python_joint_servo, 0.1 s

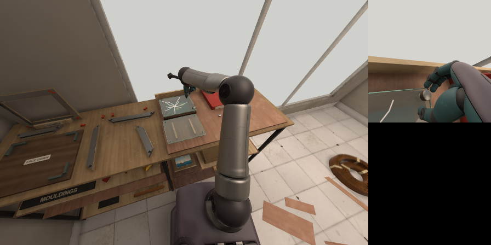R joints 5 47 30 66 -55 50 62, 730 90 69, -2 1 -100, 93 -36 -2, 34, tips 15 22 124, 23 71 125, 6 71 125, -10 41 65, -21 39 59. Torso joints 592. Base. Camera 19 150 613, 64 -3 -77, -5 -100 0
arm.servo_j([0.082, 0.820, 0.520, 1.156, -0.960, 0.868, 1.077])
arm.gripper.move(0.034)
arm.move_thumb(0.015, 0.022, 0.124)
arm.move_index(0.023, 0.071, 0.125)
arm.move_middle(0.006, 0.071, 0.125)
arm.move_ring(-0.010, 0.041, 0.065)
arm.move_little(-0.021, 0.039, 0.059)
torso.move(0.592)
base.move(0.000, 0.000, 0.000)

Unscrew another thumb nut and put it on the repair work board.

arm.servo_j([-0.145, 0.955, 0.350, 0.855, -0.949, 1.323, 1.583])
arm.gripper.move(0.030)
arm.move_thumb(0.015, 0.028, 0.124)
arm.move_index(0.023, 0.066, 0.125)
arm.move_middle(0.006, 0.065, 0.125)
arm.move_ring(-0.010, 0.040, 0.066)
